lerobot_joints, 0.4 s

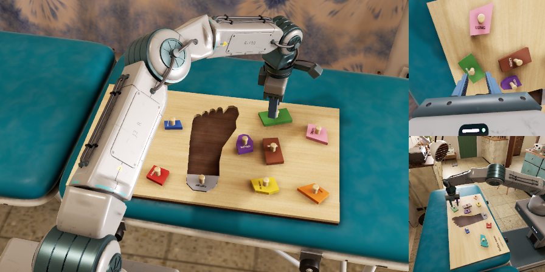R joints 2 66 -43 61 42 67 51, 679 -246 795, -1 0 -100, -100 6 1, 40. Torso joints 448. Camera -279 -288 1733, 65 15 -74, 21 -98 -1
{"j1.pos": 2.2, "j2.pos": 65.8, "j3.pos": -42.8, "j4.pos": 61.2, "j5.pos": 41.9, "j6.pos": 67.4, "j7.pos": 51.0, "grip.pos": 37, "t1.pos": 448.4}

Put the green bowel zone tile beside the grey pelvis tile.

{"j1.pos": 3.7, "j2.pos": 67.4, "j3.pos": -42.4, "j4.pos": 57.2, "j5.pos": 42.1, "j6.pos": 68.5, "j7.pos": 52.0, "grip.pos": 37, "t1.pos": 448.4}
